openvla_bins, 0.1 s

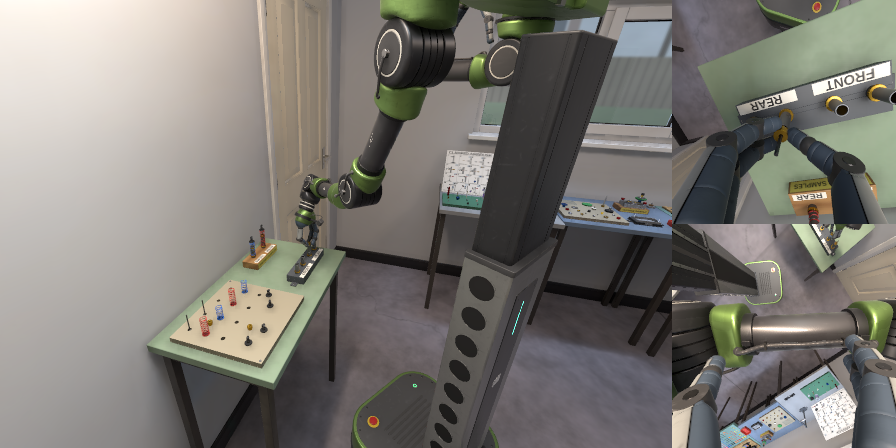R 403 -567 959, -2 90 43, -63 -34 70, 126, tips 0 -75 146, 12 74 147, -12 74 147. L -113 74 1272, 6 86 51, -63 42 -65, 4, tips 0 11 144, 12 -11 146, -12 -10 146. Base. Camera 1537, 2 -90 -43

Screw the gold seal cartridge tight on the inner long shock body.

128 128 128 128 128 128 255 128 128 128 128 128 128 128 128 128 128 128 128 128 168 146 0 128 128 128 128 128 128 128 128 128 128 128 128
